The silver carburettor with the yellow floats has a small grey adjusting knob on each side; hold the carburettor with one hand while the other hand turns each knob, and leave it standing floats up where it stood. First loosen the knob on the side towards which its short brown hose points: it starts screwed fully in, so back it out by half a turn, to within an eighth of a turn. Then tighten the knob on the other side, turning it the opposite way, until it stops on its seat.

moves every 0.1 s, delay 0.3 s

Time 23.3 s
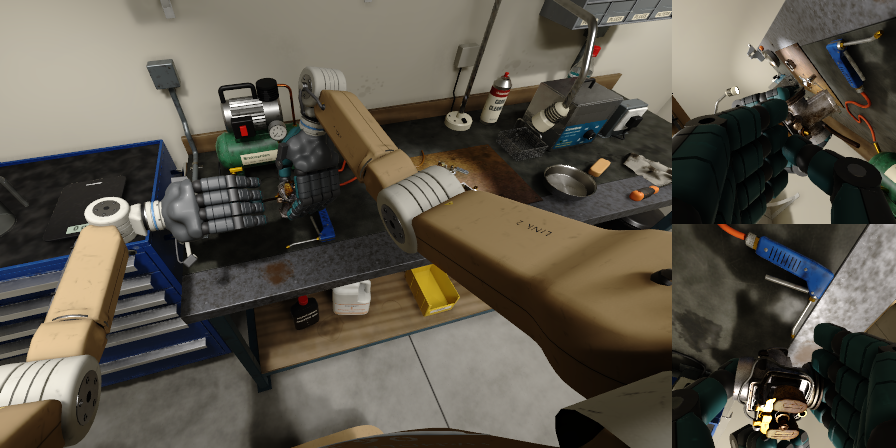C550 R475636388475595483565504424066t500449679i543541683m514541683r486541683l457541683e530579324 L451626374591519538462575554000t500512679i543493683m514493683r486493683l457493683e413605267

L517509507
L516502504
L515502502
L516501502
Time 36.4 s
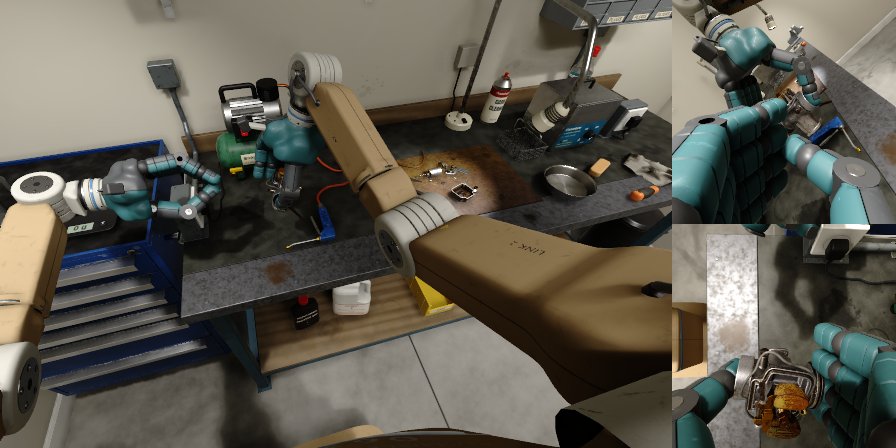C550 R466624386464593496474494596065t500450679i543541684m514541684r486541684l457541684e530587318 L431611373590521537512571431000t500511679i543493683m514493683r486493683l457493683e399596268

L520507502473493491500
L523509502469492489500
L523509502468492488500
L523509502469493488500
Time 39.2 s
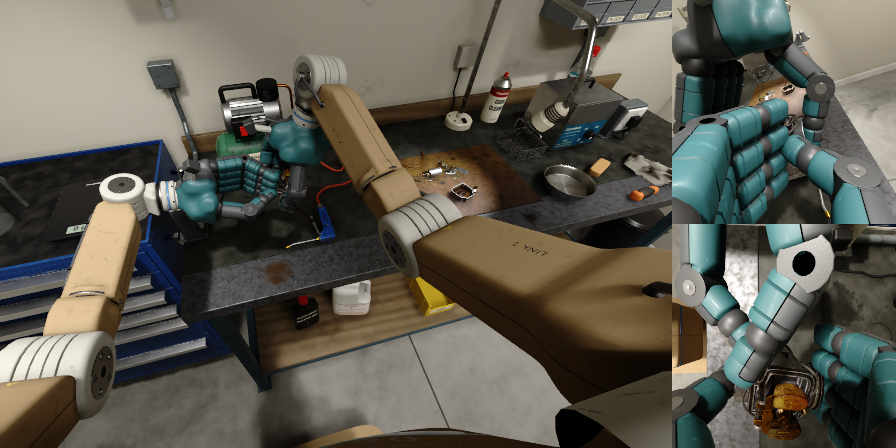C550 R469625386465594496473495596065t500450679i543541684m514541684r486541684l457541684e531588318 L459621379591523534523540411000t500511679i543494683m514494683r486494683l457494683e416601274

L511501497542512511500t500496499i500504499m500504499r500504499l500504499
L511501497543512511500
L510502497543512511500
R490492496500500501500 L510502497542512511500t500499501i500503499m500503499r500503499l500503499
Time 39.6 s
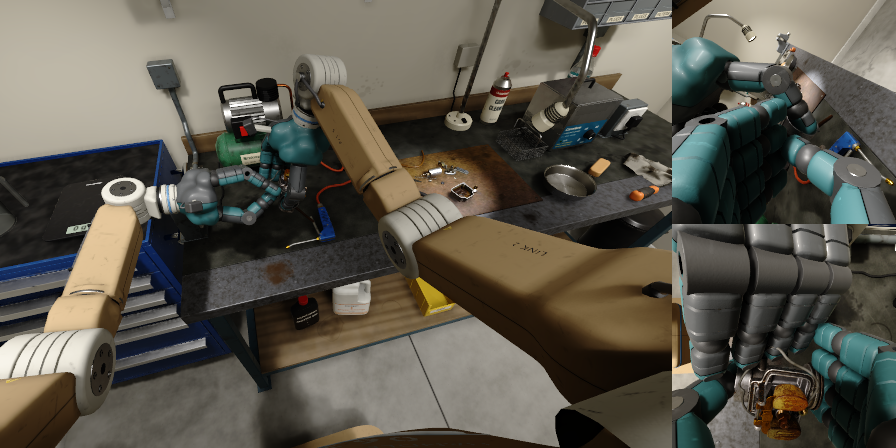C550 R469625386465594496473494596065t500450679i543541684m514541684r486541684l457541684e531588318 L459622378593519531499586449000t500510678i543492684m514492684r486492684l457492684e416600275

R490492496 L511501498542512512500
L511501498542512512500
L511502498542512512500
L510502498542512512500
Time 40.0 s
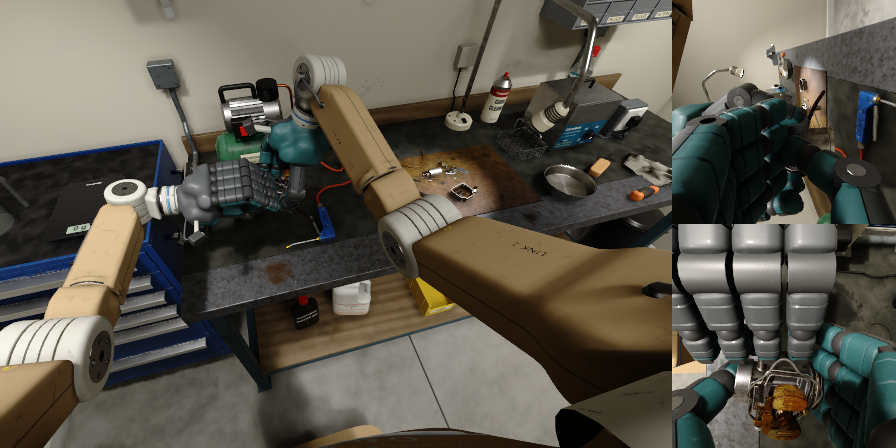C550 R469625386465594496473494596065t500450679i543541684m514541684r486541684l457541684e531588318 L459623377595517527479597510000t500510678i543493684m514493684r486493684l457493684e416597278

L510501499542512512500
L510500499539511511500
L505497497524507507500
L498494495509503503500
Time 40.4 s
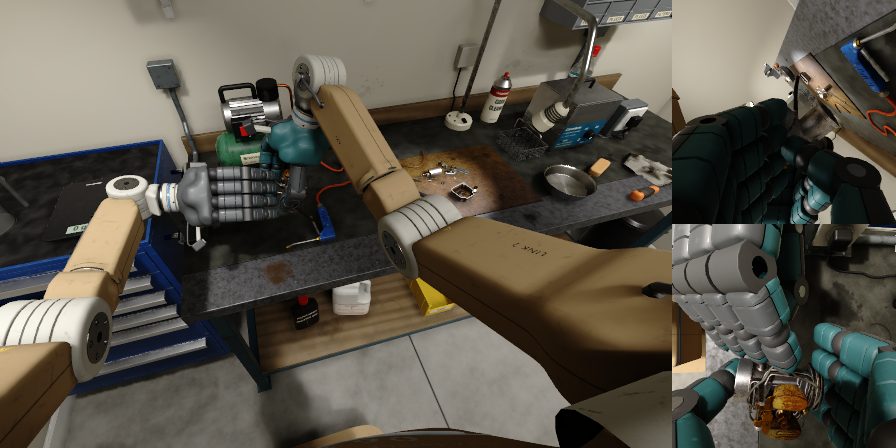C550 R469625386466594496473494596065t500450679i543541684m514541684r486541684l457541684e531588318 L458624378595520523470567568000t500511679i543493684m514493684r486493684l457493684e416593282

L488490493
L481489492498500500500
L483490493490498498500i500501499m500501499r500501499l500501499
L491492494479495494500
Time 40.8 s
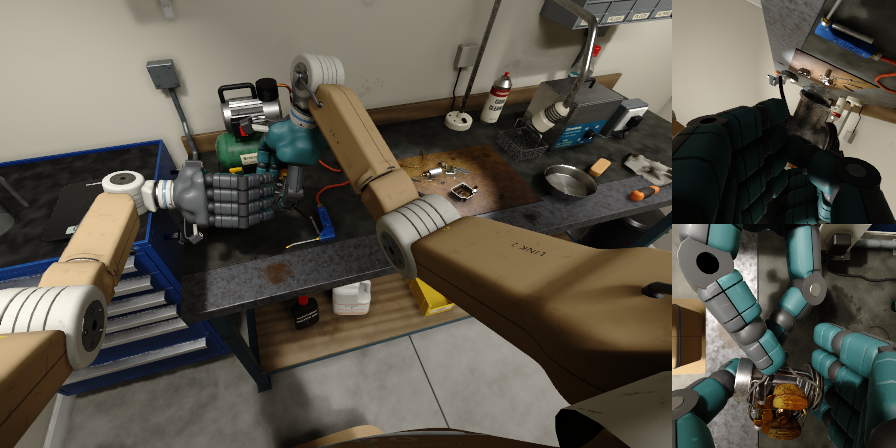C550 R467624386465593496473494596065t500450679i543541684m514541684r486541684l457541684e530588318 L456623378595521521472542586000t500511679i543493684m514493684r486493684l457493684e415590284

L497492495465491491500
L499492495455488488500t500496499i500502499m500502499r500502499l500502499
L500491495452487487500t500495498
L499493496451487486500i500503499m500503499r500503499l500503499
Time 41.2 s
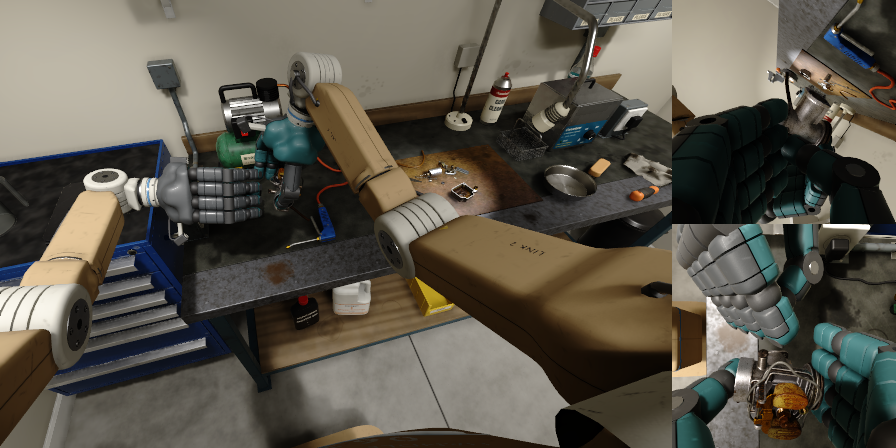C550 R466624386465593496473494596065t500450679i543541684m514541684r486541684l457541684e530587318 L450621377596520521471556578000t500511679i543493684m514493684r486493684l457493684e411588284

L499494498450487486500t500498499i500502499m500502499r500502499l500502499
L499495500450488486500t500501501i500501500m500501500r500501500l500501500
L499496501450487486500
L498497501450487486500t500501500
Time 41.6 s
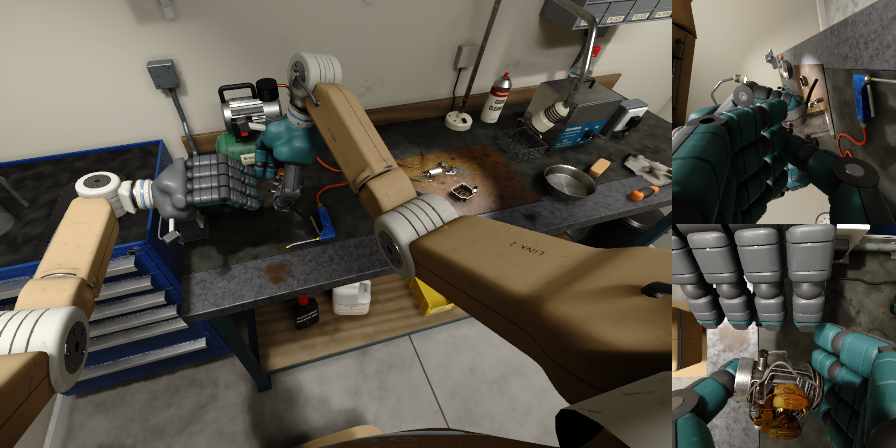C550 R466624386464593496474494596065t500450679i543541684m514541684r486541684l457541684e529587318 L448618376595518527479598508000t500510679i543493684m514493684r486493684l457493684e410593279

L498498500450487486500i500501499m500501499r500501499l500501499
L498499500450487486500
L498501499450487486500
L499501498452487486500t500499500
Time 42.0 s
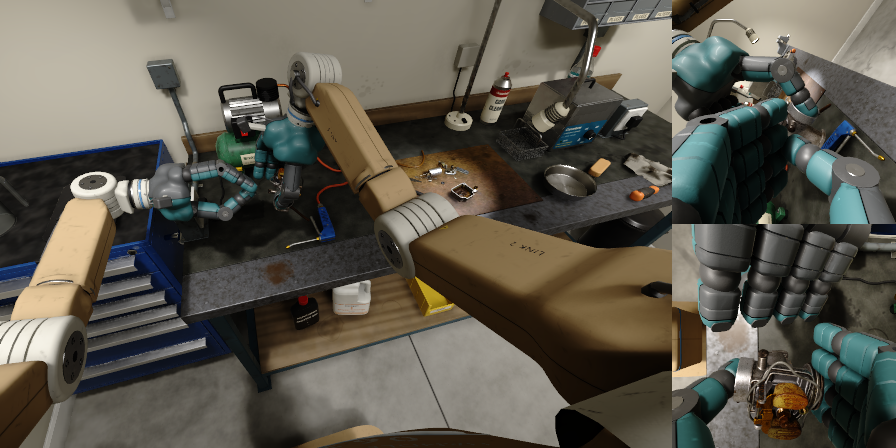C550 R466624386464593496474494596065t500450679i543541684m514541684r486541684l457541684e529587318 L447618378593519530501583444000t500511680i543493684m514493684r486493684l457493684e409595276

L499501498461489489500
L500501498472493492500
L501499498485496496500
hold
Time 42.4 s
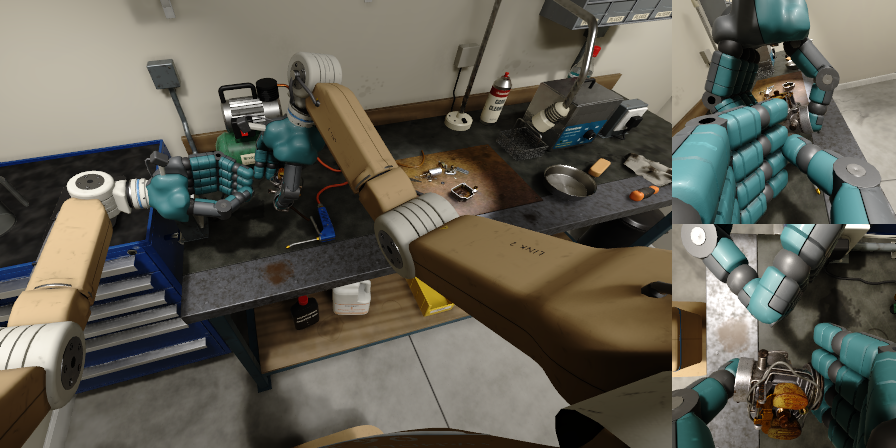C550 R466624386464593496474494596065t500450679i543541684m514541684r486541684l457541684e529587318 L446619378591524533531514406000t500511679i543493683m514493683r486493683l457493683e409596275

hold
hold
L512493497
L521490496
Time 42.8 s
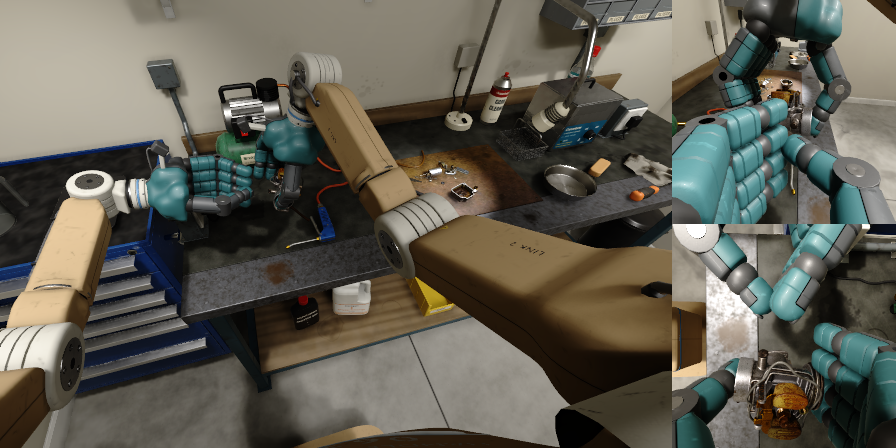C550 R466624386464593496474494596065t500450679i543541684m514541684r486541684l457541684e529587318 L445620378591525534536494407000t500511679i543493683m514493683r486493683l457493683e409597275

L523494498
L519499500501500499500
L515501501
L513502501
L512502500
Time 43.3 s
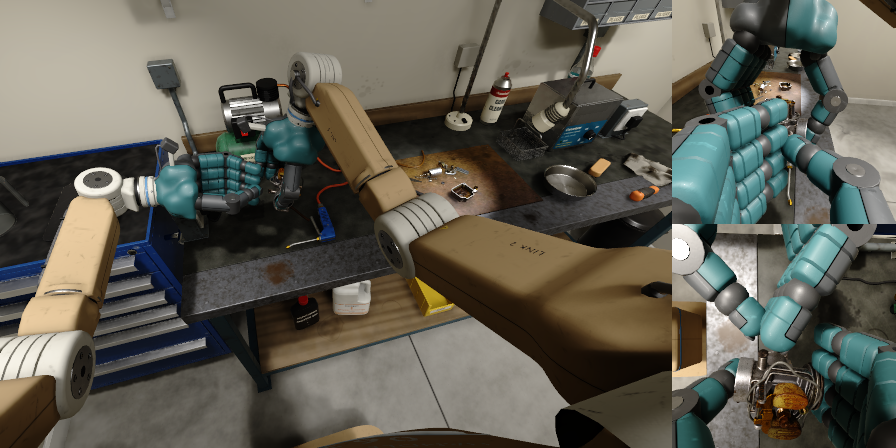C550 R466624386464593496474494596065t500450679i543541684m514541684r486541684l457541684e529587318 L451618378591525534536495407000t500511679i543493683m514493683r486493683l457493683e412599273

L513502499t500498499i500504499m500504499r500504499l500504499
L515502499
L516502499501501500500
L515502498506502502500
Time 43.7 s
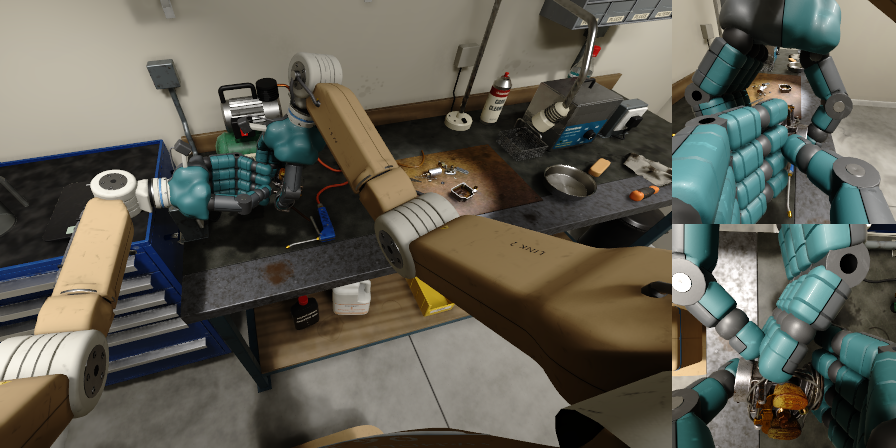C550 R467624386465594496474494596065t500450679i543541684m514541684r486541684l457541684e530587318 L456620379591524534536495407000t500511679i543493683m514493683r486493683l457493683e415600274

L512500497514504504500
L511500496527508506500
L511500495537510509500
L511501495541511510500
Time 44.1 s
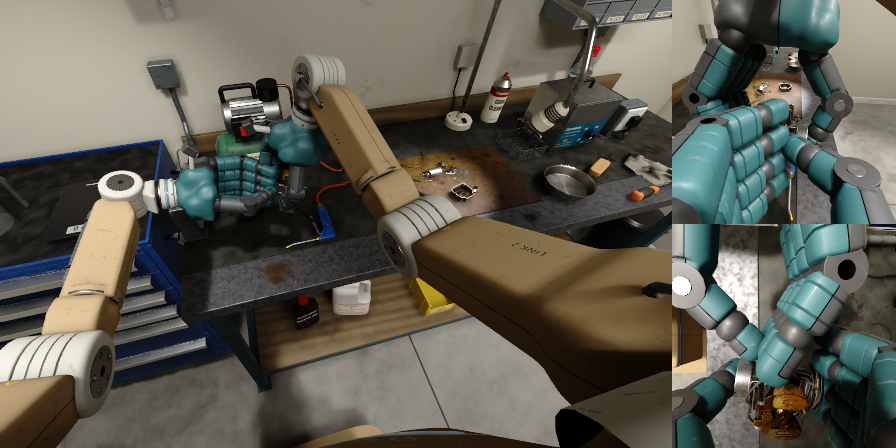C550 R468625386466594496473494596065t500450679i543541684m514541684r486541684l457541684e530588318 L458621380590525534536499407000t500511679i543494683m514494683r486494683l457494683e416601274

L511501495542512511500
L511501496542512511500
L511501496542512511500t500497500i500500499m500500499r500500499l500500499
L510502496542512511500
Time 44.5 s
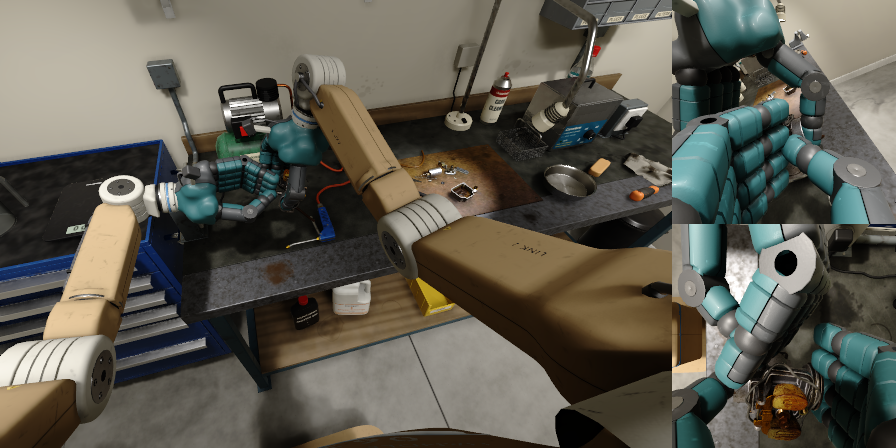C550 R469625386466594496473494596065t500450679i543541684m514541684r486541684l457541684e531588318 L459621378592522534521547414000t500511679i543495683m514495683r486495683l457495683e416602273

L510502497542512511500t500496499i500501500m500501500r500501500l500501500
L510501497542512511500
L510501497542511511500t500495498i500503499m500503499r500503499l500503499
L510502498541511512500
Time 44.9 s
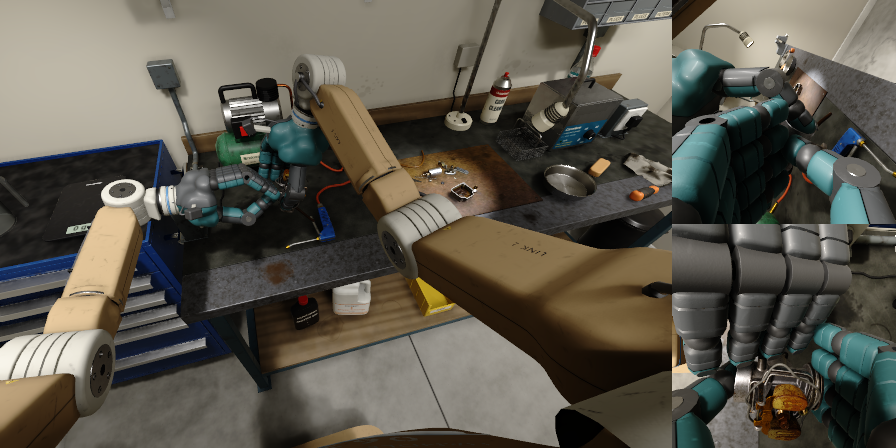C550 R468625386466594496473494596065t500450679i543541684m514541684r486541684l457541684e530588318 L459622377593518531496590457000t500510679i543494683m514494683r486494683l457494683e416600275

L510501498541512512500
L510501498542512512500t500493497i500503499m500503499r500503499l500503499
L510501498542512512500
L510501498542512513500
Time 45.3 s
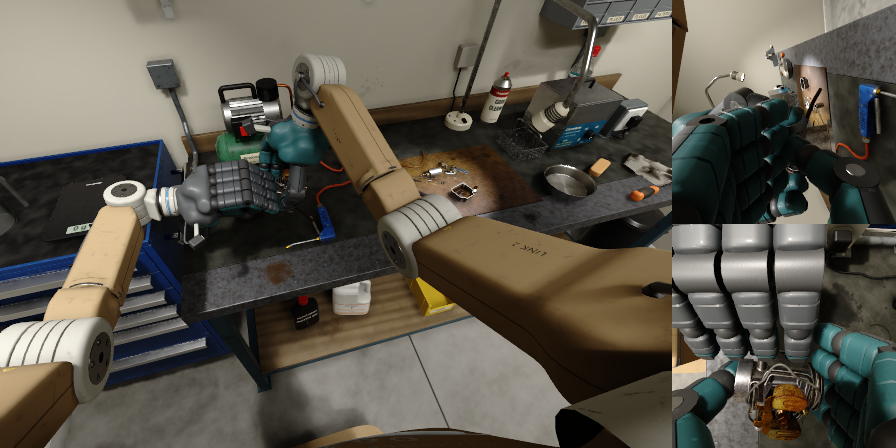C550 R468625386465594496473494596065t500450679i543541684m514541684r486541684l457541684e531588318 L459623377595517528479597511000t500510679i543494683m514494683r486494683l457494683e416597278

L509500498539511512500t500491497i500504499m500504499r500504499l500504499
L504497497525507507500
L497494496509503503500t500490496
L488491494
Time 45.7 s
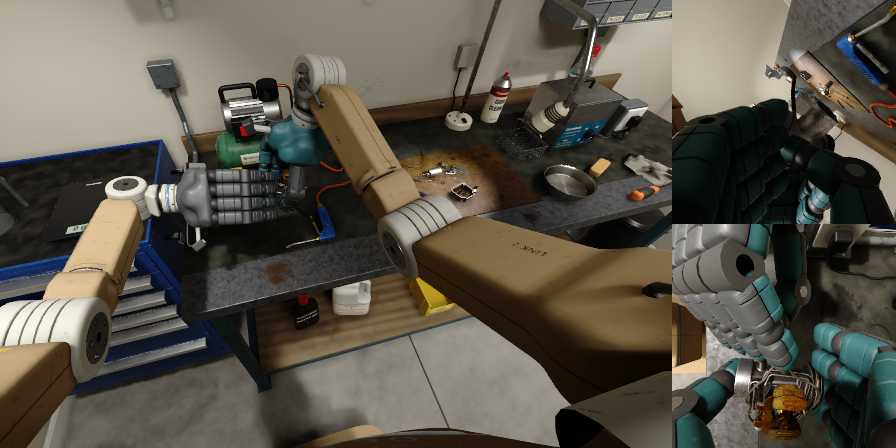C550 R468625386465594496473494596065t500450679i543541684m514541684r486541684l457541684e531588318 L458624377595520523470561573000t500510678i543494683m514494683r486494683l457494683e415592282

L481489492499501500500t500489495i500505498m500505498r500505498l500505498
L482489492492499498500t500488495
L489490493484496496500t500488494
L494490494473493493500t500487494i500506497m500506497r500506497l500506497
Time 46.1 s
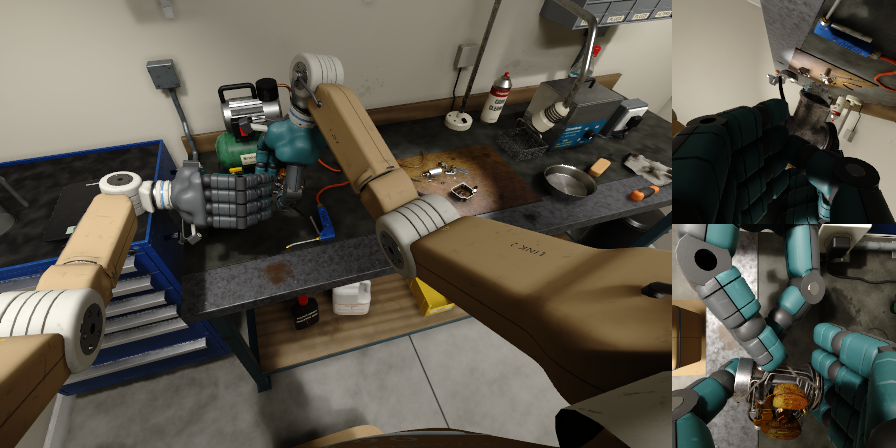C550 R467624386464593496473494596065t500450679i543541684m514541684r486541684l457541684e529587318 L456623377595521521472541587000t500509679i543494683m514494683r486494683l457494683e414590283

L496489495464491490500
L497489497460490489500t500486493
L498490499461490489500i500506497m500506497r500506497l500506497
L498492500468492491500t500487494
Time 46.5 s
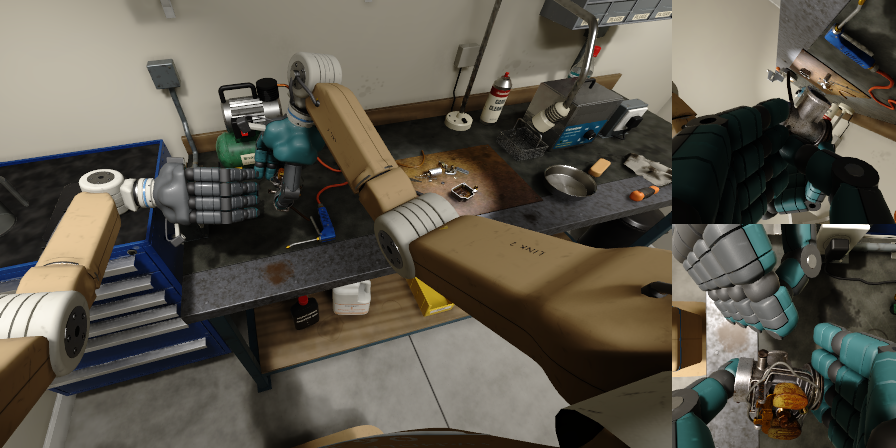C550 R466624386464593496474494596065t500450679i543541684m514541684r486541684l457541684e530587318 L449620376596520521471557577000t500509678i543494683m514494683r486494683l457494683e410590282

L499495500477494494500t500493497i500503499m500503499r500503499l500503499
L500496499488497497500t500499499i500501500m500500499r500500499l500501500
Lt500503500i500499500m500498500r500498500l500499500
Lt500503501
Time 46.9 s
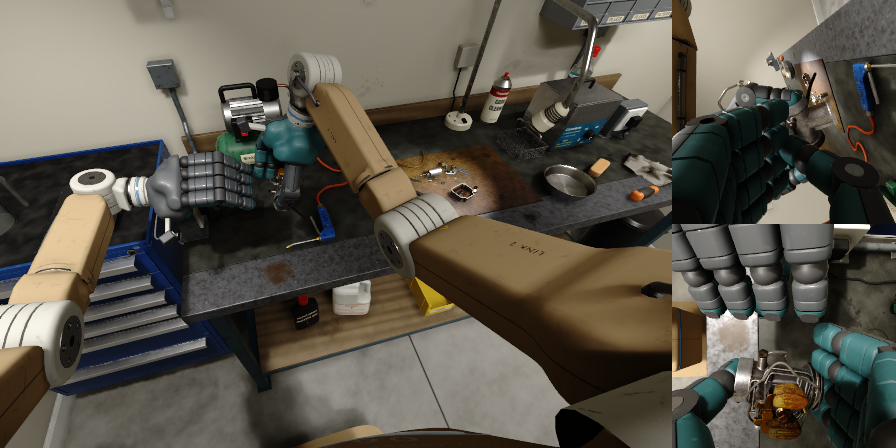C550 R466624386464593496474494596065t500450679i543541684m514541684r486541684l457541684e529587318 L447617376595518525476594524000t500509678i543494683m514494683r486494683l457495683e409591280

Lm500499500r500499500
L504498496500500500500i500501500l500501500
L511504493
L518509491t500500501
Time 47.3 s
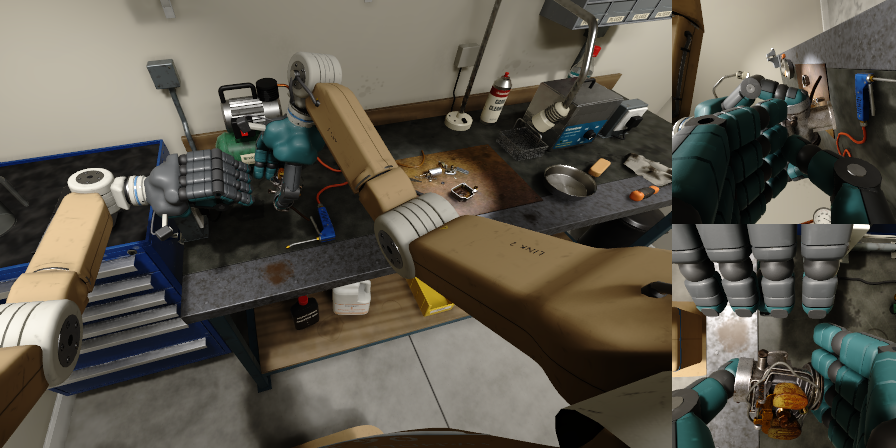C550 R466624386464593496474494596065t500450679i543541684m514541684r486541684l457541684e529587318 L446616377595518526478597514000t500511679i543493683m514493683r486493683l457493683e408591280

L520508495t500499500
L518504499t500499500
L515502501m500501500r500501500
L514501500t500499500
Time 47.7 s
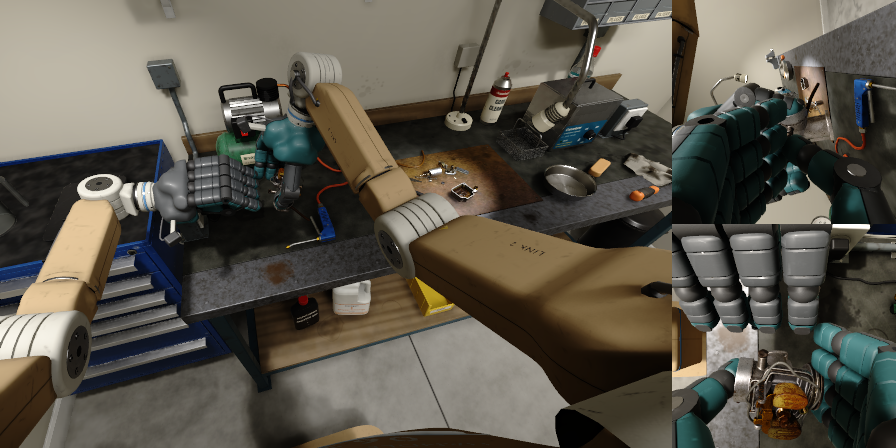C550 R466624386464593496474494596065t500450679i543541684m514541684r486541684l457541684e530587318 L450619375595518526478597513000t500512679i543493683m514493683r486493683l457493683e410594278

L513501499
L513501498t500497499i500504499m500504499r500504499l500504499
L515502498
L516502498501500500500
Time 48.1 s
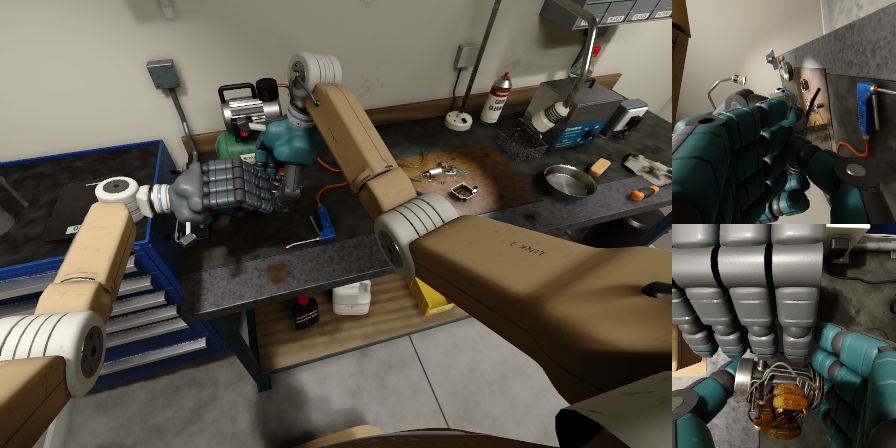C550 R466624386465593496474494596065t500450679i543541684m514541684r486541684l457541684e529587318 L456622376595518526478597513000t500511679i543493683m514493683r486493683l457493683e414596278

L514502498505501501500
L511501498511503503500
L510501498520506506500
L510501498528508508500
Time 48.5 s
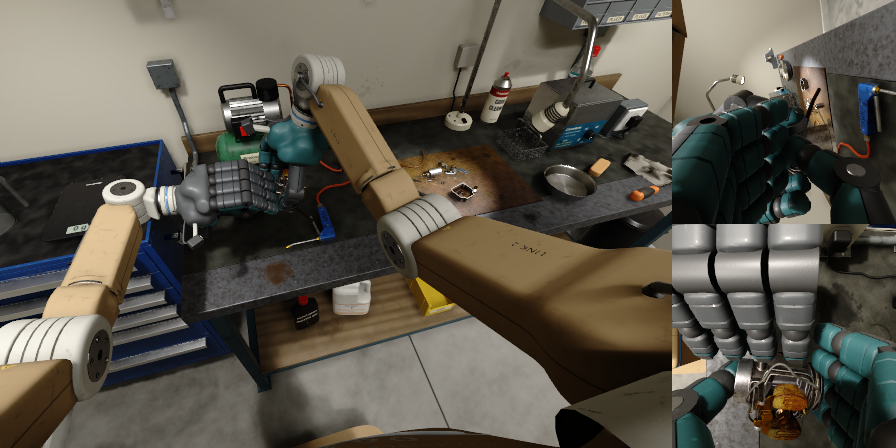C550 R468625386466594496473494596065t500450679i543541684m514541684r486541684l457541684e530587318 L459623377595517527478596515000t500511679i543494683m514494683r486494683l457494683e415597278

L510501498531509509500
L509501498529509509500
L503498497519506506500
L496494496
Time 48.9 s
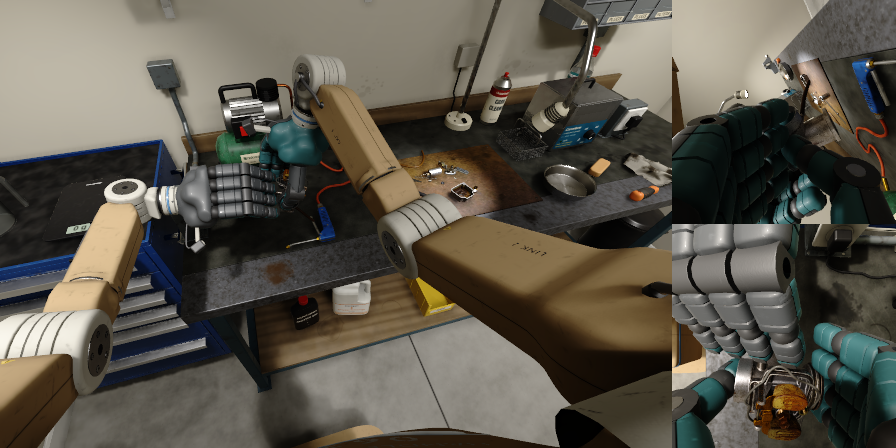C550 R468625386466594496473494596065t500450679i543541684m514541684r486541684l457541684e531588318 L459624377595518525472584547000t500511679i543494683m514494683r486494683l457494683e416596279

L487491494
L480489493
L479488494i500500499m500500499r500500499l500500499
L484488496t500496499
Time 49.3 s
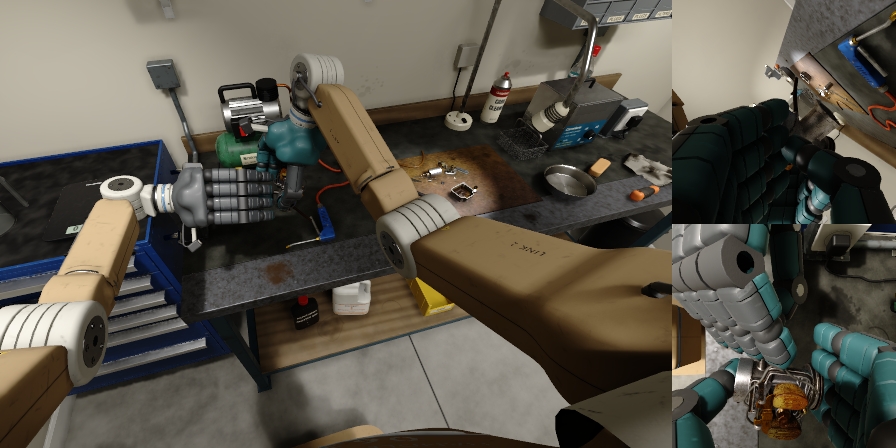C550 R467624386464593496473494596065t500450679i543541684m514541684r486541684l457541684e530587318 L456623376595519523470569566000t500511679i543495683m514495683r486495683l457495683e414593281

L490487496i500501499m500501499r500501499l500501499
L495486496t500495498
L498490497t500495498
Li500503499m500503499r500503499l500503499
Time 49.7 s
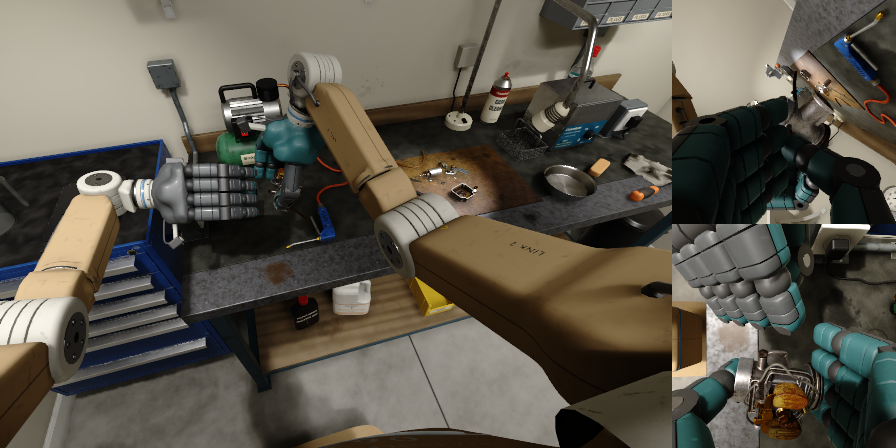C550 R466624386464593496474494596065t500450679i543541684m514541684r486541684l457541684e530587318 L448619376595519523470569566000t500511679i543494683m514494683r486494683l457494683e410591281

L502497497t500496499i500502500m500502500r500502500l500502500
Lt500500501i500500501m500500501r500500501l500500501
Lt500500501i500501500m500501500r500501500
Li500500499m500500499r500500499
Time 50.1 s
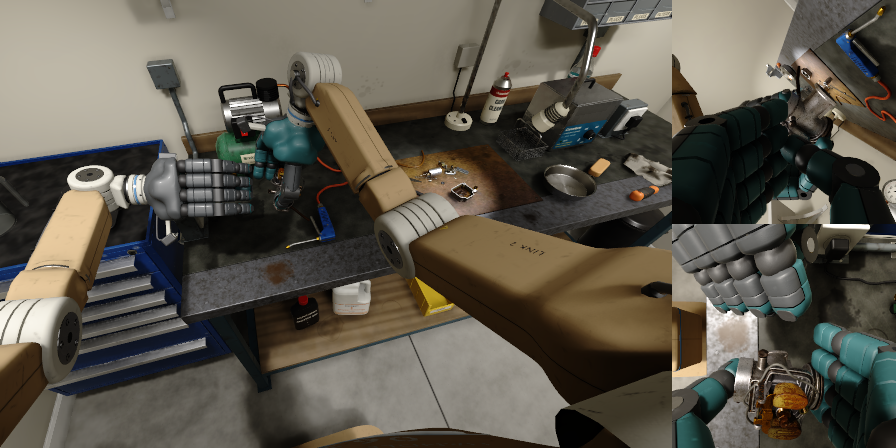C550 R466624386464593496474494596065t500450679i543541684m514541684r486541684l457541684e529587318 L446616375595519523470569566000t500510679i543494683m514494683r486494683l457494683e408591280

Lt500500499i500500499r500500499
Lm500500499
Ll500501500
Lt500499500i500501500m500501500r500501500
R503497498500501500500 L500496497t500501501i500499501m500499501r500499501l500499501
R508498500498506500500 L492493496t500519507i500477507m500480505r500480505l500477507
R514500501496513500500 L482490495t500553510i500446508m500446508r500446508l500446508
R520501503495521499500 L473487494t500578501i500422500m500422500r500422500l500422500
R524502504494526499500 L468484493t500567497
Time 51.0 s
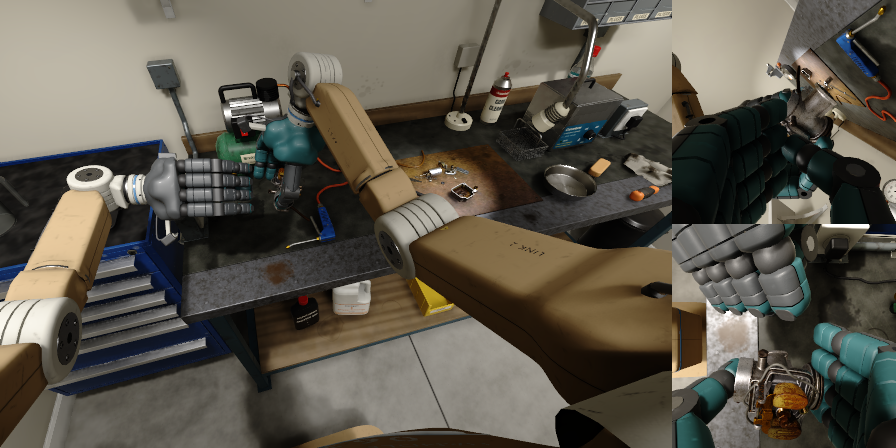C550 R466624386464593496475494597065t500450679i543541684m514541684r486541684l457541684e530587318 L446616375596519523470569566000t500512680i543492684m514492684r486492684l457492684e408591280

R526502505493527499500 L470485493t500547491
R526503505493528499500 L476487494t500527492i500483495m500483495r500483495l500483495
R525503505494528499500 L485490494
R526502505495528499500 L491491495i500495498m500495498r500495498l500495498
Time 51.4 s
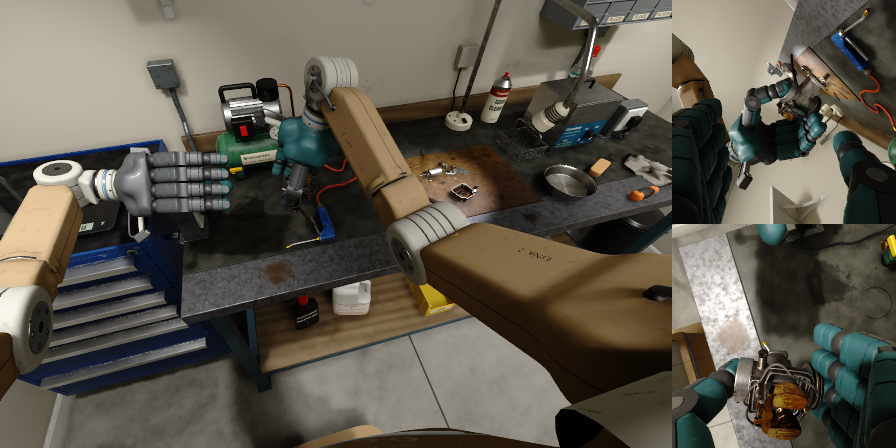C550 R475625388465594500508503600065t500450679i543541684m514541684r486541684l457541684e534590317 L433612374596519523471569566133t500577687i543418688m514418688r486418688l457418688e402585281

R525502504495528499500 L498494494
R523502503494528500500
R523502504494528500500 L504497495500500500500
R522501505495528500500
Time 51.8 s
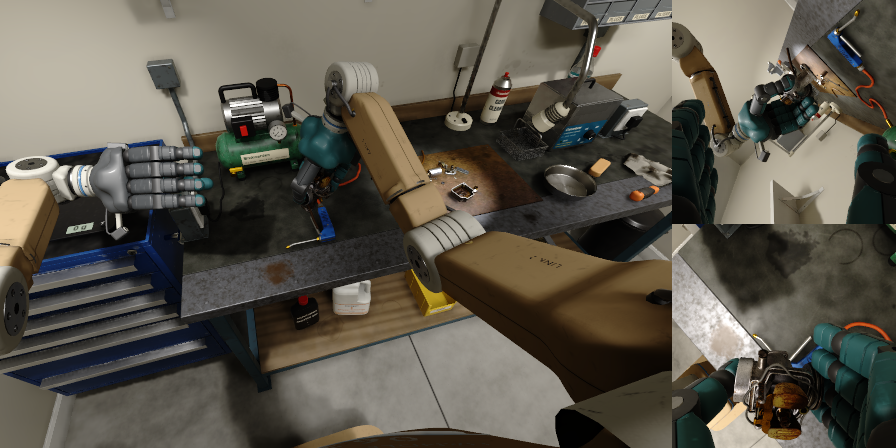C550 R484627390467594505543510590065t500450679i543541684m514541684r486541684l457541684e541594316 L426609373596519523471569566156t500595681i543408684m514408684r486408684l457408684e398579283

R522502504495528500500
R521501504495528500500
R520500503495528501500
R519501503495528501500
